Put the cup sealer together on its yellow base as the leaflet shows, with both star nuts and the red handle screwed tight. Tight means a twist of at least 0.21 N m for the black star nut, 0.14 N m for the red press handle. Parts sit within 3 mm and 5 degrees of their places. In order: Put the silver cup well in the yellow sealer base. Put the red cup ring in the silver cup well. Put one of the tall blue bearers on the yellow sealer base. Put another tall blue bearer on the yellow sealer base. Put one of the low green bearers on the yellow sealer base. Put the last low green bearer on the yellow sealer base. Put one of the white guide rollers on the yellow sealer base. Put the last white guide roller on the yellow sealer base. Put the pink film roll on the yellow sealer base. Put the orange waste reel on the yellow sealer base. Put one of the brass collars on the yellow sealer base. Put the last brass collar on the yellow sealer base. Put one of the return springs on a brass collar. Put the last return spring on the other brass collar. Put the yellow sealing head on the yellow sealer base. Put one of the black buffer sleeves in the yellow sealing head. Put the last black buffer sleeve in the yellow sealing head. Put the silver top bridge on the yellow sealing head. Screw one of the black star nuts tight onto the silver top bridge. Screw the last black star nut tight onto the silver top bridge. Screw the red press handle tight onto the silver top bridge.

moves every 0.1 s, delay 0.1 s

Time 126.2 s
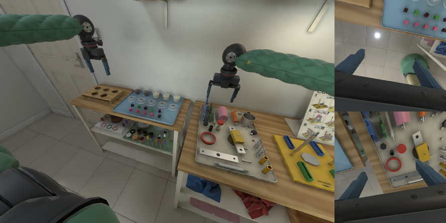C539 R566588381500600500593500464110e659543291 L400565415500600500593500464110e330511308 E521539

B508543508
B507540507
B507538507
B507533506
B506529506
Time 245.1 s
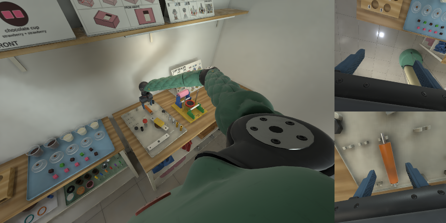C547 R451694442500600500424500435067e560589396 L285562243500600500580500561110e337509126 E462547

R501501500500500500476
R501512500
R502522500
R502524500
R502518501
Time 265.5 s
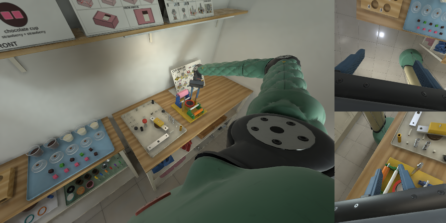C547 R548656427489575435402501518036e627564371 L284562244500600500580500561110e336508127 E462547

R475495450499480501500
R474496450500480501500
R476498452500481500500
R475502453499481500500
R476511454499481500500
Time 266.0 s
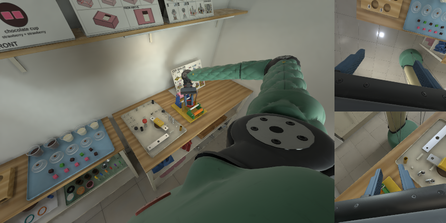C547 R535655402512575435402500482036e626565373 L284562244500600500580500561110e336508127 E462547

R479521458500483500500e478511515
R483534465500486500500e475514516
R486542474500489501500
R491548482499493500500
R495549488500496500500
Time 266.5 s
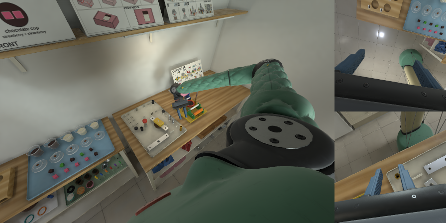C547 R526674385528574439409500459036e616573379 L284562244500600500580500561110e336508127 E462547

R499542493
R500529497500499501500
R501515499
hold
R501499500501500500500
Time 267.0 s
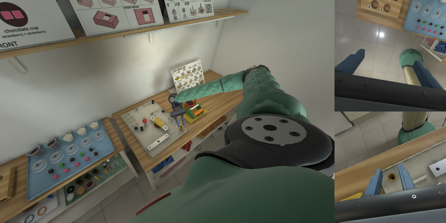C547 R526688383529574439410500457036e611579381 L284562244500600500580500561110e336509127 E462547

hold
R500501500
R501509501
R501517501
R501521501
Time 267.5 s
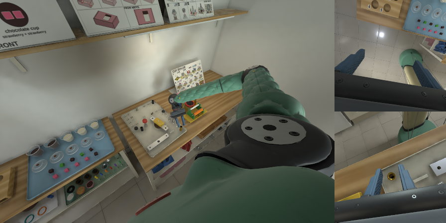C547 R525690384529574440410500457036e610580381 L284562244500600500580500561110e336509127 E462547

R501522500e486510505
R501518499e487508505
R501512500
R501507500
hold
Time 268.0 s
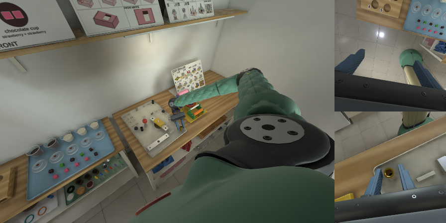C547 R526700384529574439410500457036e606584382 L284562244500600500580500561110e336509127 E462547

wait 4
R502499500
hold
hold
hold
R501500500500500500464
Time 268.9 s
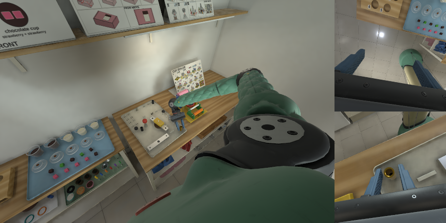C547 R526700384529574440410500457036e606584382 L284562244500600500580500561110e336509127 E462547

hold
hold
hold
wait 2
R501492500
R501480500
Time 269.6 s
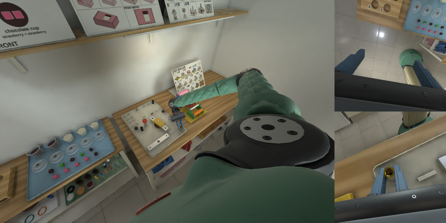C547 R526701384529574440410500457019e606584382 L284562244500600500580500561110e336509127 E462547

R502468505500496500500
R505460514500490500500
R507456523500483500500
R508456530500478500500
R509460534500475499500
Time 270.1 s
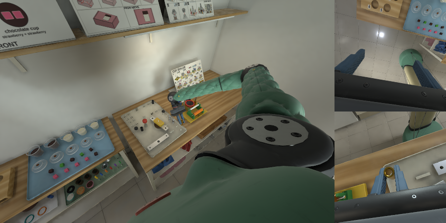C547 R527684390536575445417500445019e609578382 L284562244500600500580500561110e336509127 E462547

R510460539500473499500e487486510
R510463540500472499500
R510463542500470500500
R510463543500469500500
R509465543500470499500
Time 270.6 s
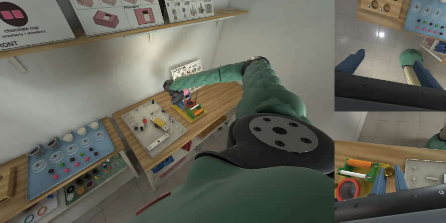C547 R532664410558575468452500412019e607570384 L284562244500600500580500561110e336509127 E462547

R508467544500470499500
R508471543500471500500
R507480537500475500500
R505492527501481500500
R503500515501488500500
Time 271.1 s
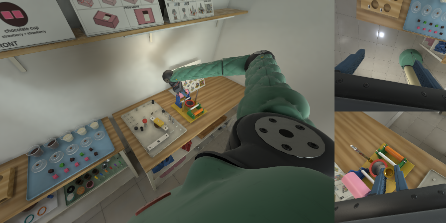C547 R536649432566575501502500400019e609564384 L284562244500600500580500561110e336509127 E462547

R502501507
R501500501500499500500
hold
hold
hold
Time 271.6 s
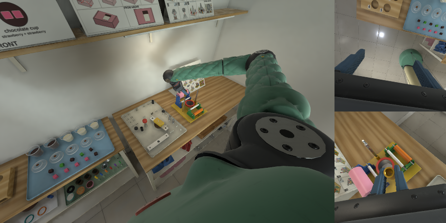C547 R536649436566575508512500401019e609563384 L284562244500600500580500561110e336509127 E462547

R501502499
R501506498e491499505
R501511498e490503505
R501514499e490505505
R501517499
R501514500
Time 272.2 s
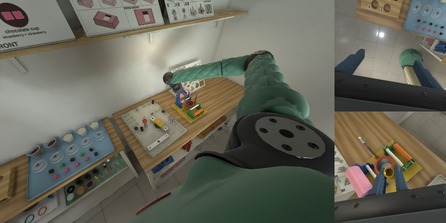C547 R536655436566574508512500401019e607565385 L284562244500600500580500561110e336509127 E462547

R501508499
R501502499
hold
hold
R501513499
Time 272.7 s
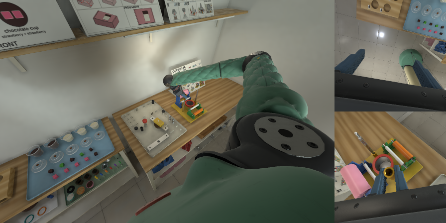C547 R536658436566575508512500401019e606565385 L284562244500600500580500561110e336509127 E462547

R501529500
R501540500
R500542499
R501543499
R501543499
